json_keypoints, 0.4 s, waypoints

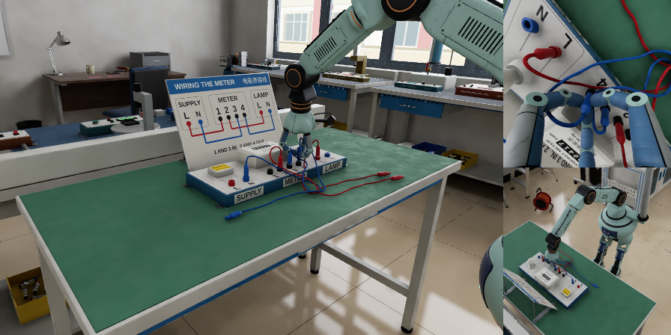R 609 -164 69, 9 -18 -98, -14 97 -19, 9, tips 0 -14 132, 12 7 133, -9 5 133. Base. Camera 27 742 423, 61 -71 -35, -76 -65 2
{"arm": {"points": [598.2, -143.0, 186.3, 610.9, -178.6, 71.5, 606.9, -150.1, 66.0], "thumb": [0.0, -13.6, 132.5], "index": [11.7, 6.8, 132.8], "middle": [-9.3, 5.1, 132.5]}, "base": [0.0, 0.0, 0.000]}

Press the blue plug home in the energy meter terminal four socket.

{"arm": {"points": [598.1, -142.7, 179.1, 610.2, -173.6, 63.4, 607.5, -154.2, 59.6], "thumb": [0.0, -9.7, 130.4], "index": [4.8, 3.0, 128.7], "middle": [-3.7, 2.6, 129.2]}}
